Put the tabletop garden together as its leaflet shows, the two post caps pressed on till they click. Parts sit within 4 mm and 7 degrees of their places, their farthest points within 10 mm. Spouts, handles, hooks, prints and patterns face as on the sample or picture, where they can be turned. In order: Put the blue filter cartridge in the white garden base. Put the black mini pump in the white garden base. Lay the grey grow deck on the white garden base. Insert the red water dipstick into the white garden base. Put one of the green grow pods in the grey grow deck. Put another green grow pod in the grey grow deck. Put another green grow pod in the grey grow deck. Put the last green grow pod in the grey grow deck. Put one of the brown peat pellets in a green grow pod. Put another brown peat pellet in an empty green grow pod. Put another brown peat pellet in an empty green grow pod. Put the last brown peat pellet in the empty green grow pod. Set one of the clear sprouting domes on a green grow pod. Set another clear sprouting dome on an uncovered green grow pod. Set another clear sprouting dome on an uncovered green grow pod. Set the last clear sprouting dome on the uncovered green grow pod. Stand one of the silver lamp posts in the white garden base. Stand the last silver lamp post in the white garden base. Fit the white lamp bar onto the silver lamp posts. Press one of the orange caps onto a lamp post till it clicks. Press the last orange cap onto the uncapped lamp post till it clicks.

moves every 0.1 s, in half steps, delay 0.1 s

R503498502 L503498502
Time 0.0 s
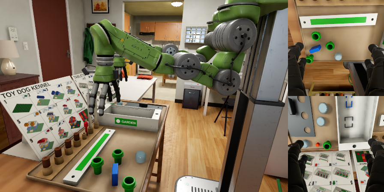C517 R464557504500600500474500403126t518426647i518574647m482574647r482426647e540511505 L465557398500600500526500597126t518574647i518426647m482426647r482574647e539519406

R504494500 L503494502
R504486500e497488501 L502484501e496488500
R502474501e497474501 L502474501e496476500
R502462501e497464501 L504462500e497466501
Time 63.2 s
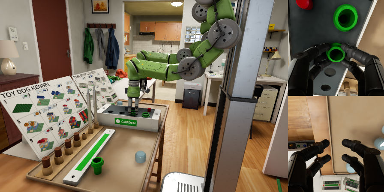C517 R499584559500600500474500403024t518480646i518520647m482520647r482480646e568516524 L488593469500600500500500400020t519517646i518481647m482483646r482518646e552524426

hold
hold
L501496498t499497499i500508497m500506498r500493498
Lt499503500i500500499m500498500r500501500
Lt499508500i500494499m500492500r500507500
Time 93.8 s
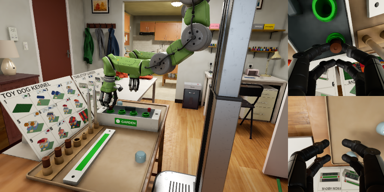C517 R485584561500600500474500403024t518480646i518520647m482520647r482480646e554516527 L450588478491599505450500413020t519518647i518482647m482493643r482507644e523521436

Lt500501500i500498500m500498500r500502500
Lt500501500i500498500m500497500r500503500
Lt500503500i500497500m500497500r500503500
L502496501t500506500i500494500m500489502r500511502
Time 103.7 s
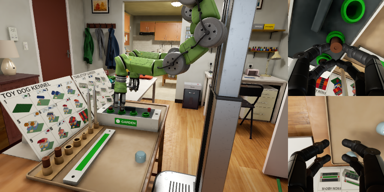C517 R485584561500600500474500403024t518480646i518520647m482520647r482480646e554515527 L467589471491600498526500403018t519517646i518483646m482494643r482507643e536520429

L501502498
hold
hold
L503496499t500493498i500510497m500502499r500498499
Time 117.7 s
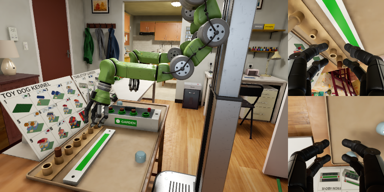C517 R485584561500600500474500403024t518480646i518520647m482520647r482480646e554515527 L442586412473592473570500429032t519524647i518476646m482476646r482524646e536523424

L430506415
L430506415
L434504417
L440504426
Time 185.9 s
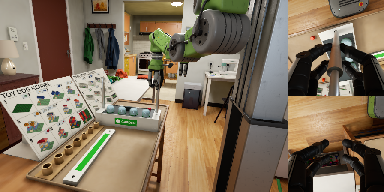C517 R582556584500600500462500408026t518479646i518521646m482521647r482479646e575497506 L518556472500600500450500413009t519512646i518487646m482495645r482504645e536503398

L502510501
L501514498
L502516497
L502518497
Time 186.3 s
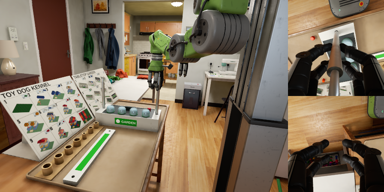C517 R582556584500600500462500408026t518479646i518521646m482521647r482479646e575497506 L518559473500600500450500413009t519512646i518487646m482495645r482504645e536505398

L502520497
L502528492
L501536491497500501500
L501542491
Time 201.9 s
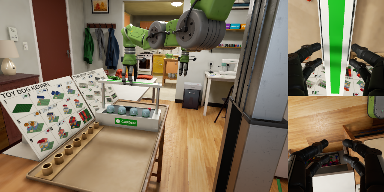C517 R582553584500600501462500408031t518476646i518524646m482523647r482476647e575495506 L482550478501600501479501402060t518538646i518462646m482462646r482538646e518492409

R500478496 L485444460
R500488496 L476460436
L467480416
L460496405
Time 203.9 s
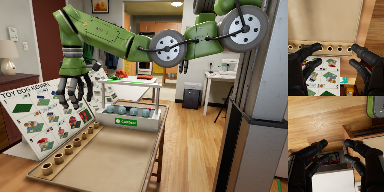C517 R582550584500600500462500408032t518476646i518524646m482524647r482476647e575494507 L444552376501600502479502402060t518538646i518462646m482462646r482538646e518505364

L521514393
L531514397497500501500
L539514399
L545516401
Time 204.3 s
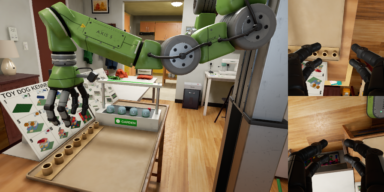C517 R582550584500600500462500408032t518476646i518524646m482524647r482476647e575494507 L449555356500600501478501402060t518538646i518462646m482462646r482538646e525509358

L549516401
L551514402
L552514400
L550514399
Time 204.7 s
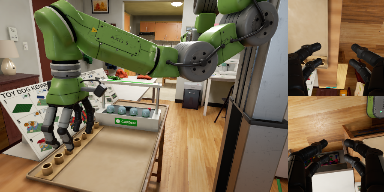C517 R582550584500600500462500408032t518476646i518524646m482524647r482476647e575494507 L460558335500600501478501402060t518538646i518462646m482462646r482538646e532512355

L549516401
L549516401
L549514401
L549514401
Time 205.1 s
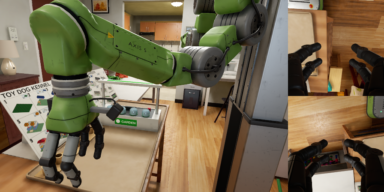C517 R582550584500600500462500408032t518476646i518524646m482524647r482476647e575494507 L472562311500600501478501402060t518538646i518462646m482462646r482538646e534515352

L548516403
L548516403
L543514411
L536510423497500501500
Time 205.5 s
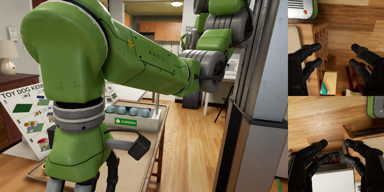C517 R582550584500600500462500408032t518476646i518524646m482524647r482476647e575494507 L483565291500600501478501402060t518538646i518462646m482462646r482538646e533517346

L526508443
L518504464
L510500480
hold
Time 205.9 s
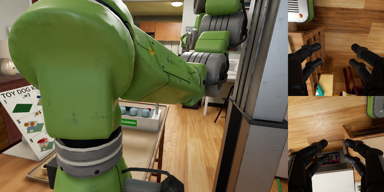C517 R582550584500600500462500408032t518476646i518524646m482524647r482476647e575494507 L487566282500600501478500402060t518538646i518462646m482462646r482538646e532517342

hold
hold
hold
hold
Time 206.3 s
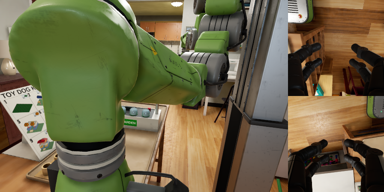C517 R582550584500600500462500408032t518476646i518524646m482524647r482476647e575494507 L487566282500600500478500402060t518538646i518462646m482462646r482538646e532517342

B501495500
B504485500
B507474500
B509464501
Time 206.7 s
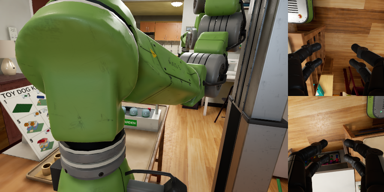C517 R582548590500600501462501408032t518476646i518524646m482524647r482476647e575494513 L487567288500600501478501402060t518538646i518462646m482462646r482538646e532517348

B511456501
B513449501
B514445500
B514444500
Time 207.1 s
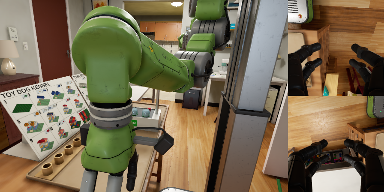C517 R582550616500600500462500408032t518476646i518524646m482524647r482476647e575494535 L488566313500600500479500402060t518538646i518462646m482462646r482538646e532517371

L500502496 B514445501
B514447501
B513451501
B511457500
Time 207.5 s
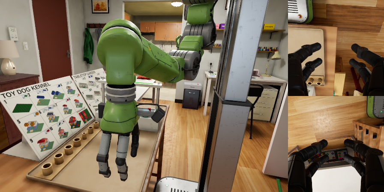C517 R581550639500600500462500407032t518476646i518524646m482524647r482476647e575494560 L488566337500600500479500402060t518538646i518462646m482462646r482538646e533517395

B509465500
B506475500
B504486501
hold
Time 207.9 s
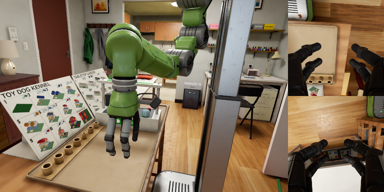C517 R581550650500600500462500407032t518476646i518524646m482524647r482476647e575494571 L488566347500600500479499402060t518538646i518462646m482462646r482538646e532517407

hold
hold
hold
hold
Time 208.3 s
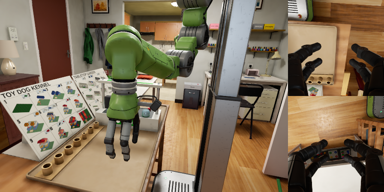C517 R581549647500600501462501407032t518476646i518524646m482524647r482476647e574494572 L488567345500600500479500402060t518538646i518462646m482462646r482538646e533517407

hold
hold
hold
hold
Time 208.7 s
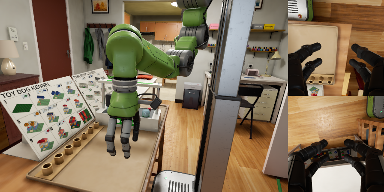C517 R581550649500600500462500407032t518476646i518524646m482524647r482476647e574494572 L488566346500600500479500402060t518538646i518462646m482462646r482538646e533517407

R495498478
R485504460502502501500
R462514448
R439520443501500503500
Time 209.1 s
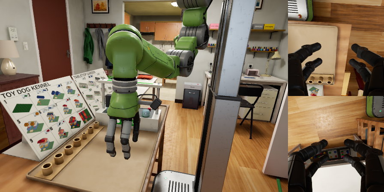C517 R577551642499600501462501408032t518476646i518524646m482524647r482476647e572497564 L488566346500600500479500402060t518538646i518462646m482462646r482538646e533517407

R425524439501500506500
R420528435
R419530434500500504500
R419528434501498506500
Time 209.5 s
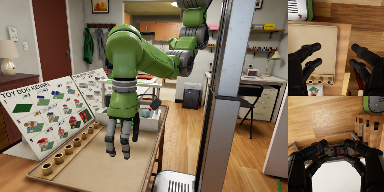C517 R557558626496600503462501408032t518476646i518524646m482524647r482476647e567505550 L488566346500600500479500402060t518538646i518462646m482462646r482538646e533517407

R419528434501498506500
R419530434500500504500
R419530434500500504500
R419530434501500506500
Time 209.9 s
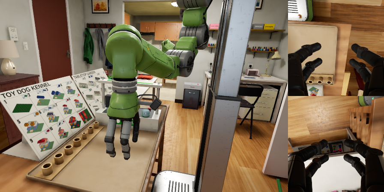C517 R541564613494600504462501407032t518476646i518524646m482524647r482476647e565511537 L488566346500600500479500402060t518538646i518462646m482462646r482538646e533517407

R418528435500500507500
R419528436e501514463
R420528435501500506500e504510467
R420530435501500506500
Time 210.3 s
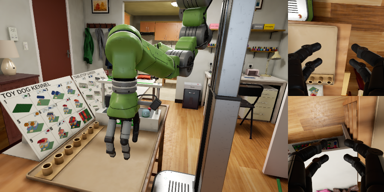C517 R523570598491599505462501408032t518476646i518524646m482524647r482476647e565514528 L488566346500600500479500402060t518538646i518462646m482462646r482538646e533517407

R420528435500500507500
R418528435500500507500
R418528435501500506500
R419528436501500506500
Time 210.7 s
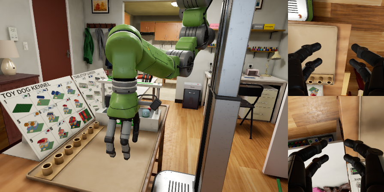C517 R502577581487599507462501408032t518476646i518524646m482524647r482476647e566518524 L488566346500600500479500402060t518538646i518462646m482462646r482538646e533517407

R419528436501500506500
R418528435501500506500
R417528437500498507500
R418528438500498507500
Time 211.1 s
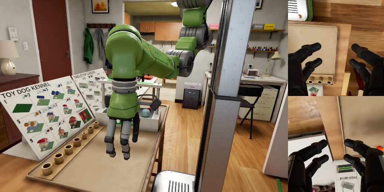C517 R486583569485599507462501408032t518476646i518524646m482524647r482476647e562521525 L488566346500600500479500402060t518538646i518462646m482462646r482538646e533517407

R418528435501500506500
R418528435501500506500
R417528437500500507500
R418528438
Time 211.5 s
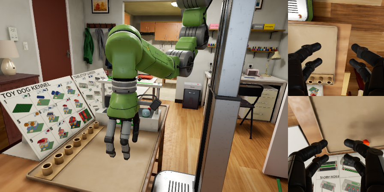C517 R468589554481598509462501408032t518476646i518524646m482524647r482476647e553523525 L488566346500600500479500402060t518538646i518462646m482462646r482538646e533517407

R420528439501500506500
R422530440501500506500
R435530448501498506500
R450530462500498504500
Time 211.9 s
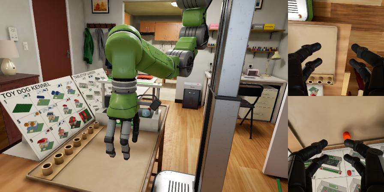C517 R451597540479597510462501408032t518476646i518524646m482524647r482476647e540523524 L488566345500600500479500402060t518538646i518462646m482462646r482538646e533517407

R470526479500500504500
R486518492
hold
R501502503
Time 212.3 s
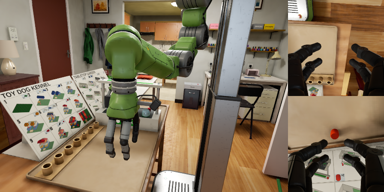C517 R447601537477597510462501408032t518476646i518524646m482524647r482476647e536523523 L488566345500600500479500402060t518538646i518462646m482462646r482538646e533517407

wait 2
R502498501
hold
R502498504
R504498505
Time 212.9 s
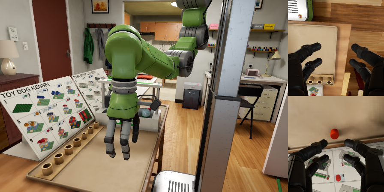C517 R447601537477597510462500408032t518476646i518524646m482524647r482476647e536523524 L488567345500600500479500402060t518538646i518462646m482462646r482538646e533517407

hold
hold
hold
R501516503
R502532504
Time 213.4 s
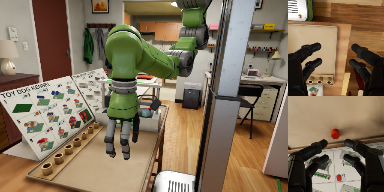C517 R447601538477597510462500408032t518476646i518524646m482524647r482476647e536523524 L488566345500600500479500402060t518538646i518462646m482462646r482538646e533517407

R502534504
R502528501
R502516501
hold
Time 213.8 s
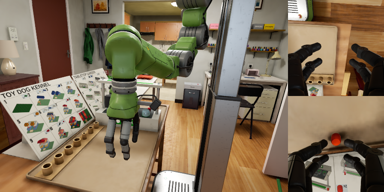C517 R447609538477597510462500408032t518476646i518524646m482524647r482476647e534523524 L488566345500600500479500402060t518538646i518462646m482462646r482538646e533517407

hold
hold
Rt500503500i500498500m500497500r500503500
Rt500505500i500495500m500495500r500505500
hold
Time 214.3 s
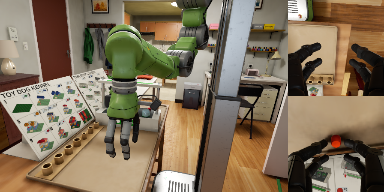C517 R447609538477597510462500408028t518478646i518523646m482522647r482478647e534523524 L488566345500600500479500402060t518538646i518462646m482462646r482538646e533517407

Rt500505500i500495500m500495500r500505500
Rt500505500i500495500m500495500r500505500
Rt500505500i500495500m500495500r500505500
Rt500502500i500498500m500495500r500505500
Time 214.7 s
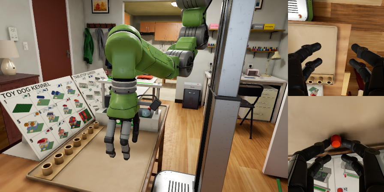C517 R447609538477597510462500408019t518483647i518518647m482517647r482483647e534523524 L488566345500600500479500402060t518538646i518462646m482462646r482538646e533517407

Rt500499500i500501500m500495500r500505500
Rm500495500r500505500
Rm500495500r500505500
Ri500499500m500495500r500505500
